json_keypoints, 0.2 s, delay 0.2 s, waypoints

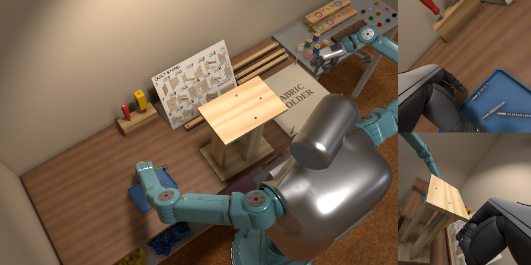R 361 -335 1264, 7 33 -94, 47 82 33, 0, tips 21 44 80, 17 48 125, 6 44 75. L 537 417 864, -20 1 -98, -98 -1 20, 49, tips 15 -3 124, 15 -90 125, 6 -43 74. Base. Camera -163 575 2397, 43 -28 -86, -57 -82 -2
{"right": {"points": [352.3, -375.0, 1376.4, 356.4, -343.2, 1260.3, 365.9, -326.9, 1266.9], "thumb": [21.0, 44.2, 80.4], "index": [17.1, 48.4, 124.6], "middle": [5.8, 43.7, 74.6]}, "left": {"points": [560.3, 416.1, 981.4, 503.1, 416.7, 870.5, 570.5, 417.1, 857.0], "thumb": [14.6, -3.0, 124.2], "index": [14.9, -90.3, 125.5], "middle": [6.2, -43.3, 73.9]}, "base": [0.0, 0.0, 0.000]}

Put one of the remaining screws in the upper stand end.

{"right": {"points": [352.0, -375.4, 1376.3, 356.4, -343.1, 1260.4, 365.6, -326.7, 1267.1], "thumb": [21.4, 44.2, 81.3], "index": [16.9, 48.4, 124.6], "middle": [6.3, 43.4, 75.8]}, "left": {"points": [555.5, 416.6, 966.0, 499.0, 417.3, 854.9, 565.4, 417.7, 841.7], "thumb": [15.2, -3.8, 124.3], "index": [14.9, -90.4, 125.5], "middle": [6.2, -43.3, 74.0]}, "base": [0.6, 0.3, -0.001]}
